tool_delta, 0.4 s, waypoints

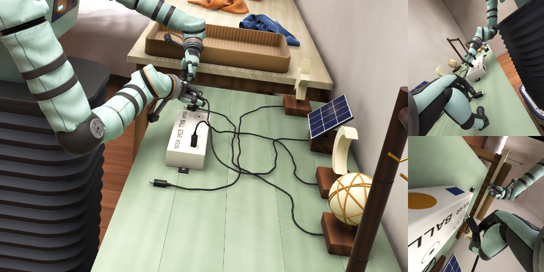R 69 520 1302, 91 40 8, -8 -2 100, 0, tips 13 36 91, 16 42 92, 6 38 52. L 6 554 1528, -17 93 -32, -30 26 92, 17, tips 13 -19 91, 14 -60 91, 5 -37 62. Camera 605, 5 43 90, 99 -12 0

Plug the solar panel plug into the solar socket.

R506490499509524514500t503513492i502488492m500500499 L500500500500500500501m500500500
